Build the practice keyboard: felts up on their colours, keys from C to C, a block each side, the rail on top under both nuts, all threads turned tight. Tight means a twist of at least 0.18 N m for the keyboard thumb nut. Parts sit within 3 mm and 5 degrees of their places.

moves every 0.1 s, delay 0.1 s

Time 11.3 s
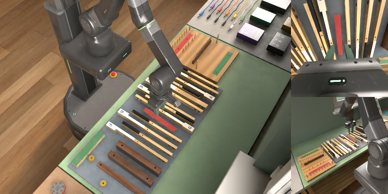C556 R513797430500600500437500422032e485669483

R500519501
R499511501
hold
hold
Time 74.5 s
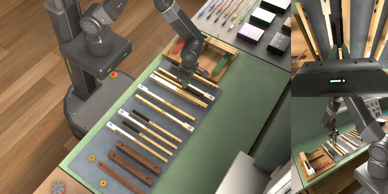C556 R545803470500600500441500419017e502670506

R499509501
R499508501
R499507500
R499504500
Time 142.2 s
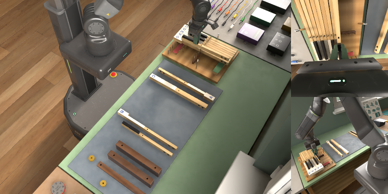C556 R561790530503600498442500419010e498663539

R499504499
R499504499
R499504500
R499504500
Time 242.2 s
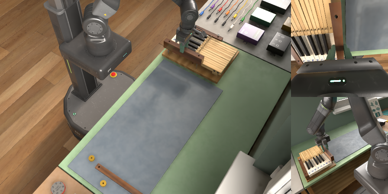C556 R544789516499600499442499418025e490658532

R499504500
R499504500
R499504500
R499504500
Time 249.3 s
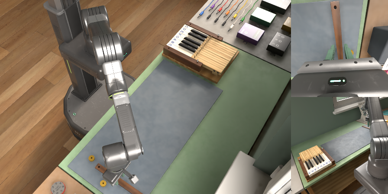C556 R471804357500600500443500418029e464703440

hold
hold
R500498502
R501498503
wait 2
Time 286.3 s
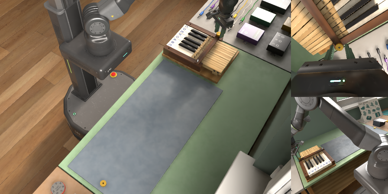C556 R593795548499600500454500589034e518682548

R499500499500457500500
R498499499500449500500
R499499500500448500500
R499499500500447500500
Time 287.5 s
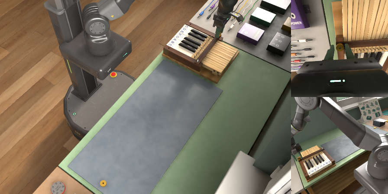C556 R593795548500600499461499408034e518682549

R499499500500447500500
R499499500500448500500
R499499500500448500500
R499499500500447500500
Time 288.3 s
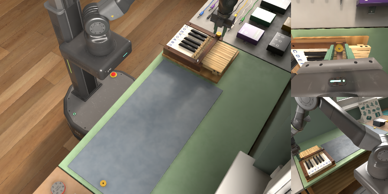C556 R593795548500600500590500457034e518682549

R499499499500447500500
R499499500500448500500
R499499500500448499500
R499499500500447499500
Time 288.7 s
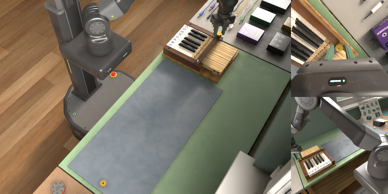C556 R593795548500600500589500545034e518682548

R499498500500449500500
R499499500500458500500
R499499500500470500500
R499499500500484500500
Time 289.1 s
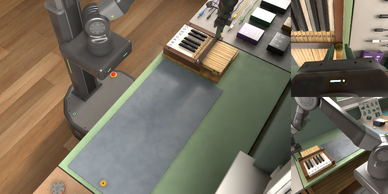C556 R593795548500600500540500592034e518682548

hold
hold
R498499499500501499466
hold
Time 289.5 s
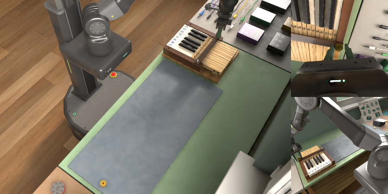C556 R593795548500600500531500595034e518682548

R499499500500500500500
hold
hold
hold
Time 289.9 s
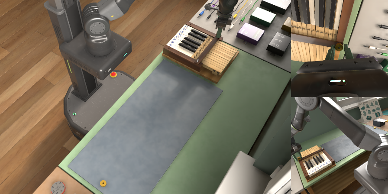C556 R593795548500600500532500595025e518682548

hold
hold
R499499501500522500500
R499499501500544500500
R499499501500550499500
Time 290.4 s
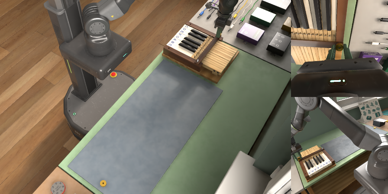C556 R593795548500600500560500580025e518682548

R499499501500551499500
R499499501501551500500
R500499501501551500500
R500499501500552499500
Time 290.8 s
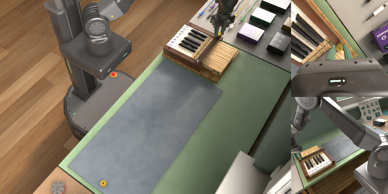C556 R593795547500600500599500514025e518682548

R500499501500552499500
R500499502500551499500
R500499502501551499500
R501499501501551499500
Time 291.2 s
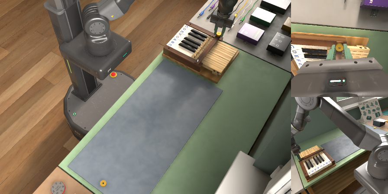C556 R593795548500600499580500440025e518682549

R501499501500552499500
R501499501500552499500
R500499500501551499500
R498499500501551500500
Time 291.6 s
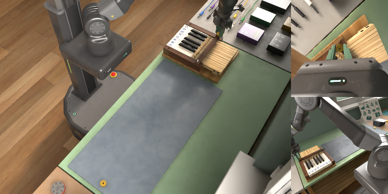C556 R594795548500600500514499401023e518682549

R498499500500551500500
R498499501500551500500
R498499501500551500500
R498499501500550500500
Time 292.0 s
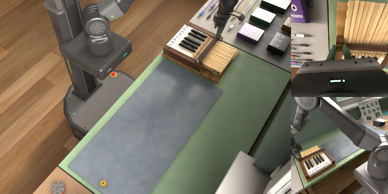C556 R593795547500600499439499420023e518682549

R498499501500550500500
R499499502500551500500
R499499502500551500500
R499499502500551499500
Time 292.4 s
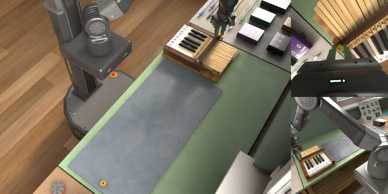C556 R593795547499600499401499486023e518682549

R500499502500551499500
R500499502501550499500
R500499502501550499500
R501499502501551499500
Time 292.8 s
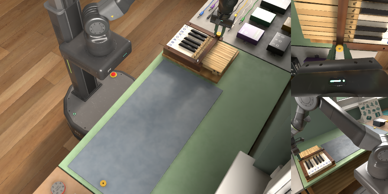C556 R593795547499600499420499560023e518682549

R501498502500548499511
R501498502500529499500
hold
R502498501501501499500
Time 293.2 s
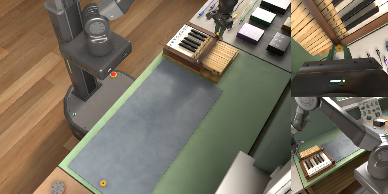C556 R593795548499600499455500589026e518682549

R501499501
hold
R499498500500496499500
R499498500500477499500
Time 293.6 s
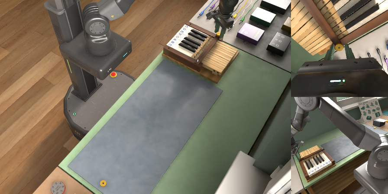C556 R593795548499600500453500588034e518682549

R498499500500457500500
R499499499500449500500
R499499499500448500500
R499499500500448500500
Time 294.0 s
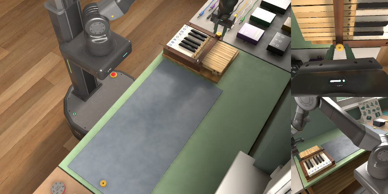C556 R593795548500600500406500535034e518682549

R499499500500447500500
R499499500500447500500
R498499500500448500500
R499499500500448500500
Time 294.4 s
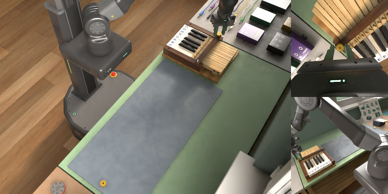C556 R593795548500600499406500465034e518682549

R499499500500447500500
R499499500500447500500
R499499500500448500500
R499499499500448500500
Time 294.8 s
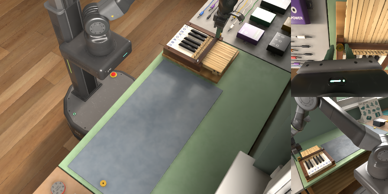C556 R593795548500600499471500404034e518682549

R499499499500447500500
R498499500500447500500
R498499500500448500500
R499499500500448500500
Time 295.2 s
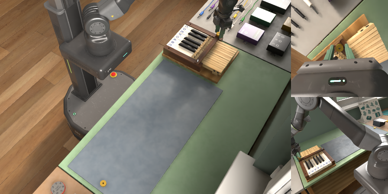C556 R593795548500600500549500413034e518682549

R499499500500447500500
R499499500500447500500
R499499500500448500500
R499499500500448499500
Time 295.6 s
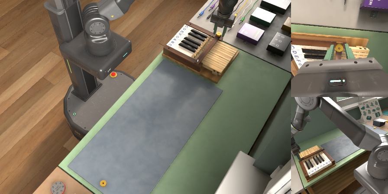C556 R593795548500600500597500476034e518682549

R499499500500447499500
R498499499500447500500
R499499499500448500500
R499499500500448500500
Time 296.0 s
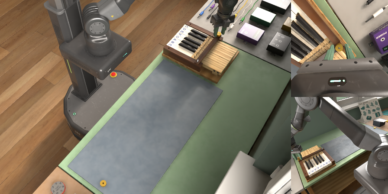C556 R593795548500600501584500554034e518682548

R499499500500449500500
R499499500500458499500
R499499500500470499500
R499499500500484500500
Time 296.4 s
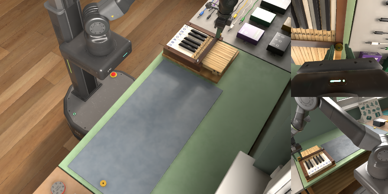C556 R593795548500600500539500592034e518682548

hold
hold
R498498500500500500466
R498499500
hold
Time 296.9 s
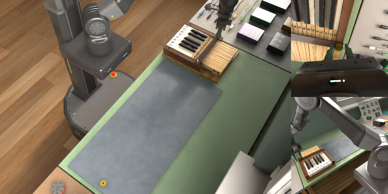C556 R593795548500600500531500595034e518682548

hold
hold
hold
hold
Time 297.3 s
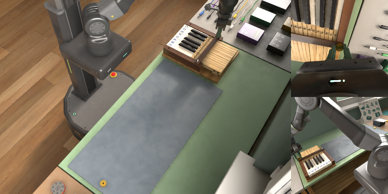C556 R593795548499600500531500595023e518682548

hold
R500499500500522499500
R500499500500544499500
R500499501500551499500
R500499501500551499500
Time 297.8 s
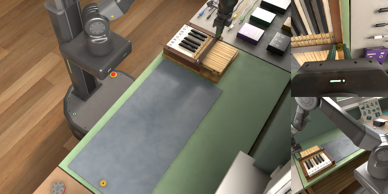C556 R593795548500600500574500567023e518682548

R500499501500551499500
R500499501500551500500
R500499501500552500500
R500499501500552499500
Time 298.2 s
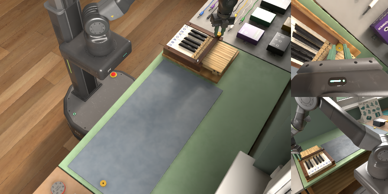C556 R593795548500600500600500495023e518682549

R500499501500551499500
R500499501500551499500
R500499501500552499500
R500499501500552499500
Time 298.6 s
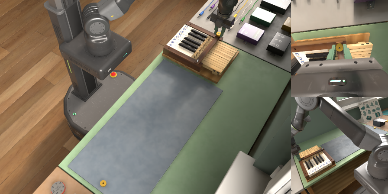C556 R593795548500600499567500426023e518682549

R501499501500551499500
R501499501500551499500
R501499500500552499500
R501499500500552499500
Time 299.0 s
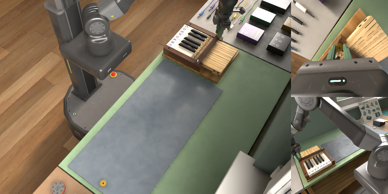C556 R593795548499600499494499400023e518682549

R501499500500551499500
R501499500500551499500
R500499500499552499500
R500499500499552499500
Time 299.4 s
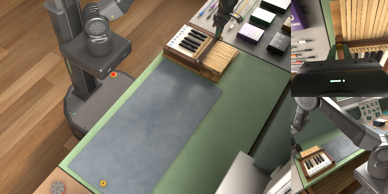C556 R593795548499600500433499426023e518682549

R500499500500551499500
R500498500500551499500
R500498500500551499500
R500498500500551499500
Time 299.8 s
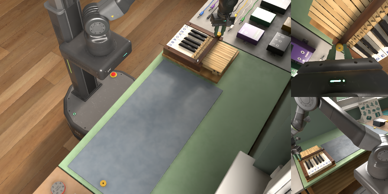C556 R593795548499600500400499506023e518682549

R500498500500551499500
R500498500500551499500
R500498500500551499500
R500498500500547499511
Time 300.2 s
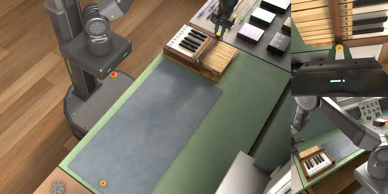C556 R593795548499600500434499575023e518682548

R500498500499529500500
R500498500499510500500
R500498500500501499500
hold
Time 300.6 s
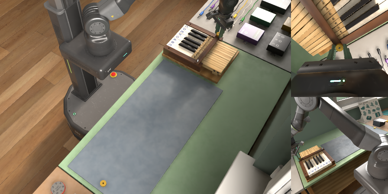C556 R593795548499600500455500590034e518682549

hold
R498499500500496500500
R498499500500477500500
R499499500500457500500
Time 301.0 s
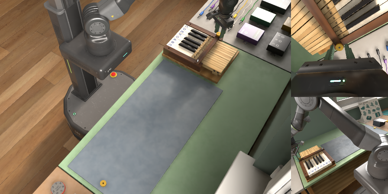C556 R593795548499600500442500581034e518682549

R499499500500449500500
R499499500500448500500
R499499499500448500500
R499499499500448500500
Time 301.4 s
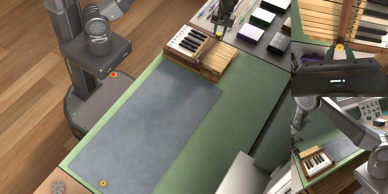C556 R593795548499600499401500515034e518682549

R498499500500447500500
R498499500500447500500
R499499500500448500500
R499499500500448500500
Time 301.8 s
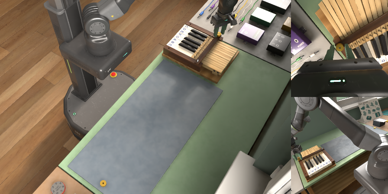C556 R593795548500600499421499439034e518682549

R499499500500447500500
R499499500500447500500
R499499499500448500500
R499499499500448500500
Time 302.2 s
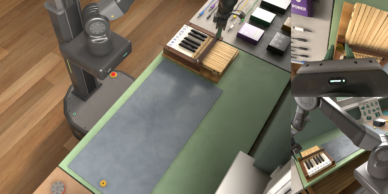C556 R593795548500600499480499402034e518682549

R499499500500447500500
R499499500500447500500
R499499500500448500500
R498499500500448500500
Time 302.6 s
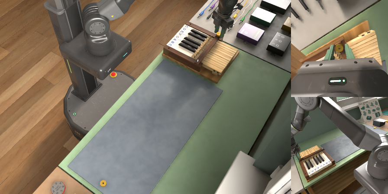C556 R593795548501600500558500418034e518682549

R498499500500447500500
R499499500500447500500
R499499500500448500500
R499499500500448500500
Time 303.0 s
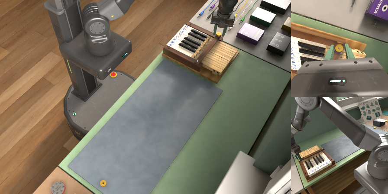C556 R593795548500600500600500496034e518682549

R499499500500447499500
R499499499500447499500
R499499499500448500500
R499499500500449500500
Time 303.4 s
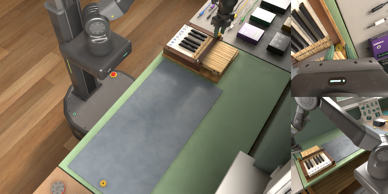C556 R593795548500600500572500570034e518682548

R499499500500458500500
R498499500500470500500
R499499500500484499500
R499499500
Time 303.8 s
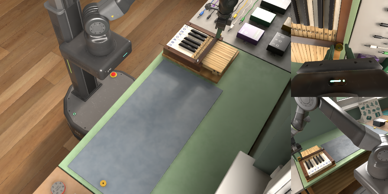C556 R593795548500600500532500595034e518682549

R499499500500500500500
hold
hold
R498499500500500500466
hold
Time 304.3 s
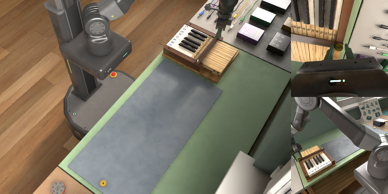C556 R593795548500600500531500595034e518682549

hold
hold
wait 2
R500499500500504499500
R500499500500522499500
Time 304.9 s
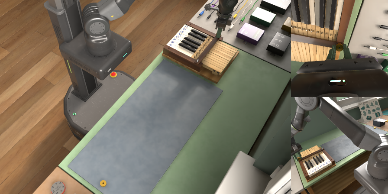C556 R593795548500600500532500595023e518682548

R500499500500542500500
R500499501500551500500
R500499501500553499500
R500499501500553499500
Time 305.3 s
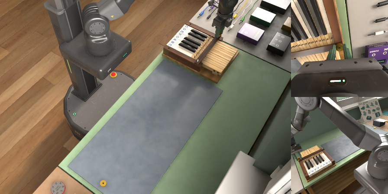C556 R593795548500600500582500558023e518682549

R500499501500552499500
R500499501500552499500
R500499501500553499500
R500499501500553499500
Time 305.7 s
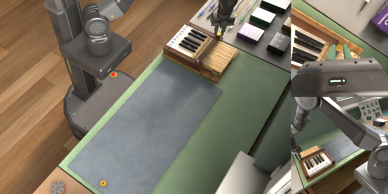C556 R593795548500600500598500481023e518682549

R500499501500552499500
R500499501500552499500
R500499501500553499500
R501499500500553499500
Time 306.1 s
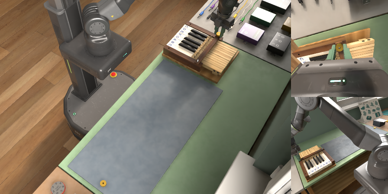C556 R593796548500600499555500416023e518682549

R501499500500553499500
R501499500500553499500
R501499500500549499500
R501499500500530499500
